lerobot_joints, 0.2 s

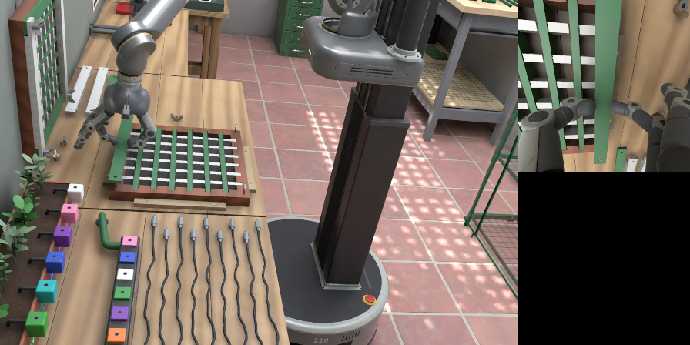R joints 26 89 72 92 -119 83 44, 640 193 838, 10 0 -100, 100 0 10, 22, tips 0 -25 158, 30 103 172, 0 21 161, -30 103 172. Torso joints 855. Base. Camera 512 1468 1600, -16 -83 -54, -99 10 13
{"j1.pos": 25.5, "j2.pos": 89.2, "j3.pos": 72.1, "j4.pos": 91.7, "j5.pos": -118.8, "j6.pos": 82.8, "j7.pos": 44.0, "grip.pos": 15, "thumb_x.pos": 0.0, "thumb_y.pos": -24.7, "thumb_z.pos": 157.8, "index_x.pos": 30.3, "index_y.pos": 103.1, "index_z.pos": 171.8, "middle_x.pos": 0.0, "middle_y.pos": 20.7, "middle_z.pos": 160.5, "ring_x.pos": -30.3, "ring_y.pos": 102.6, "ring_z.pos": 172.1, "t1.pos": 855.2, "forward.pos": 0.0, "left.pos": 0.0, "turn_left.pos": 0.0}

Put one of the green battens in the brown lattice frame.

{"j1.pos": 25.3, "j2.pos": 89.7, "j3.pos": 71.3, "j4.pos": 91.6, "j5.pos": -119.6, "j6.pos": 82.0, "j7.pos": 44.9, "grip.pos": 5, "thumb_x.pos": 0.0, "thumb_y.pos": -20.9, "thumb_z.pos": 156.0, "index_x.pos": 30.3, "index_y.pos": 102.7, "index_z.pos": 172.0, "middle_x.pos": 0.0, "middle_y.pos": 15.5, "middle_z.pos": 158.3, "ring_x.pos": -30.3, "ring_y.pos": 102.2, "ring_z.pos": 172.3, "t1.pos": 855.2, "forward.pos": 0.0, "left.pos": 0.0, "turn_left.pos": 0.0}
